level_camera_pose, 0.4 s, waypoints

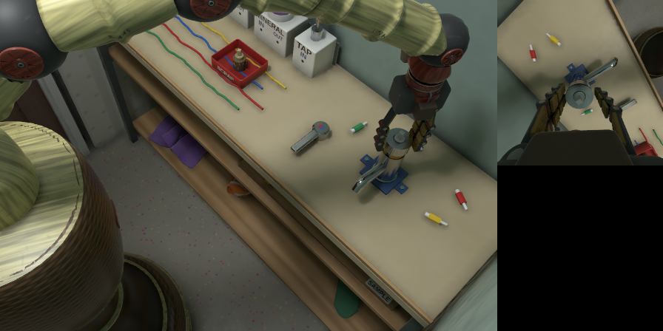R 305 837 586, 0 100 0, -99 0 -15, 63. Camera 973, 0 85 53, 100 0 0
R576709397500600500401500485063

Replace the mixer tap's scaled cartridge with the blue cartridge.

R576709397500600500447500415063
